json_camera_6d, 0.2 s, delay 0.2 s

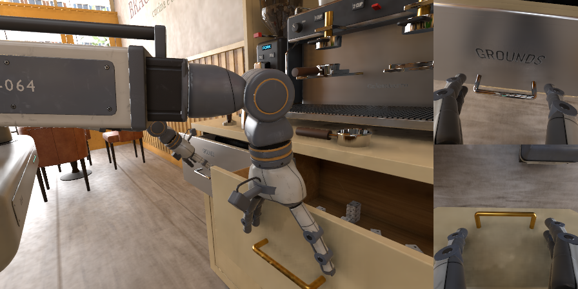R 110 158 399, 20 92 33, -61 -15 78, 126, tips 0 -75 146, 12 74 147, -12 74 147. L -51 81 898, 59 58 56, 61 14 -78, 126, tips 0 75 145, 12 -74 147, -12 -74 147. Camera 403, -7 -97 -24
{"right": {"position": [0.110, 0.158, 0.399], "rotation": [-0.766, 0.361, -0.532, -0.610, -0.146, 0.779], "gripper": 0.126, "thumb": [0.000, -0.075, 0.146], "index": [0.012, 0.074, 0.147], "middle": [-0.012, 0.074, 0.147]}, "left": {"position": [-0.051, 0.081, 0.898], "rotation": [0.536, -0.800, 0.272, 0.608, 0.141, -0.781], "gripper": 0.126, "thumb": [0.000, 0.075, 0.145], "index": [0.012, -0.074, 0.147], "middle": [-0.012, -0.074, 0.147]}}

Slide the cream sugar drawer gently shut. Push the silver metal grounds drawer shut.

{"right": {"position": [0.150, 0.150, 0.423], "rotation": [-0.740, 0.458, -0.493, -0.609, -0.146, 0.780], "gripper": 0.126, "thumb": [0.000, -0.075, 0.146], "index": [0.012, 0.074, 0.147], "middle": [-0.012, 0.074, 0.147]}, "left": {"position": [-0.034, 0.077, 0.909], "rotation": [0.510, -0.826, 0.239, 0.601, 0.143, -0.786], "gripper": 0.126, "thumb": [0.000, 0.075, 0.145], "index": [0.012, -0.074, 0.147], "middle": [-0.012, -0.074, 0.147]}}
